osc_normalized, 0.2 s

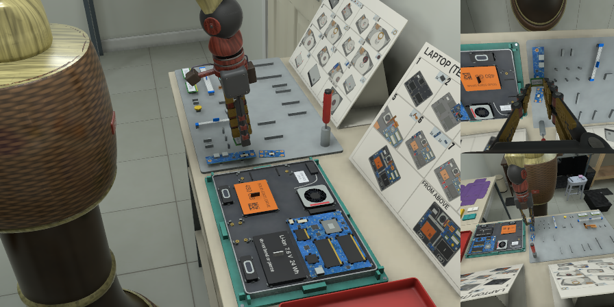R 485 -37 931, 13 6 -99, -10 99 5, 28. Camera 383 -1005 1539, 6 82 -56, 99 -10 -5

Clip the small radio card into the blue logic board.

[0.099, -0.345, 0.003, 0.000, 0.000, 0.000, 0.61]
